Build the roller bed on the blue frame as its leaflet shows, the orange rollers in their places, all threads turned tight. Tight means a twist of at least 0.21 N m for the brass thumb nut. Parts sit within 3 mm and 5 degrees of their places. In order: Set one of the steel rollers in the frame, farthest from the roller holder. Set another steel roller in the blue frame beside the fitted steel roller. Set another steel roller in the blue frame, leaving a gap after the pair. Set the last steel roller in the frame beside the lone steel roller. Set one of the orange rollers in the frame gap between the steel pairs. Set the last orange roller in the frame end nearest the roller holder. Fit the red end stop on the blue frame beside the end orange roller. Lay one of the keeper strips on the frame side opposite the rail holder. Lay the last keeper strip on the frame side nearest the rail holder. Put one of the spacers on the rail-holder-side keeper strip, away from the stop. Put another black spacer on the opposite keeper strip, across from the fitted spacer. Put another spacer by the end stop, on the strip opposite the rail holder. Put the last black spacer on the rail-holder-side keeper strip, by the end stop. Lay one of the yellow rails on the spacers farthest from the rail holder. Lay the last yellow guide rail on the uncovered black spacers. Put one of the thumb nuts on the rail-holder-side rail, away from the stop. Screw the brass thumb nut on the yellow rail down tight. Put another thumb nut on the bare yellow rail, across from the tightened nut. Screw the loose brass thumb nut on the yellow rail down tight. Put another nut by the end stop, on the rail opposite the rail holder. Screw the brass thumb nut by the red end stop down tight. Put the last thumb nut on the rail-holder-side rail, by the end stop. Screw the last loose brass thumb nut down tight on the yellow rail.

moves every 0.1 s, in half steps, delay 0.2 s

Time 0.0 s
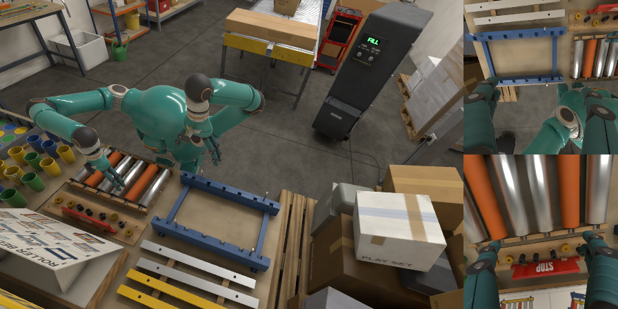C547 R394699381501600500591500458126t500425646i512574647m488574647e333651422 L488636371500600500409500541126t500575645i512426647m488426647e533614418

hold
R500492500e500506497 L501494501
R501476501499500501500e504508496 L501478504499500501500e504482501
R501458501e508498497 L502458507e507464504
R501442501497500500500e511482503 L503444506497500500500e506452503
R501438501497500500500e514474505 L503440506497500500500e501448504
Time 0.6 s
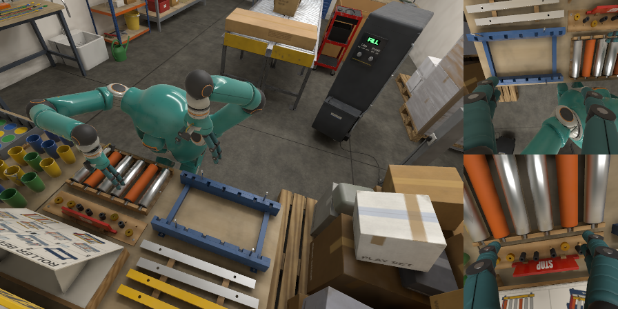C547 R394693381500600499591500458126t500425646i512574647m488574647e334651421 L489631372499600499409500541126t500575645i512426647m488426647e533611419

R501448501e514472508 L500448503e502450507
R500458500e516470512 L500458500e500448511
R500464500e516472515 L500464497e499446513
R501472499e520478517 L499470496e495444514
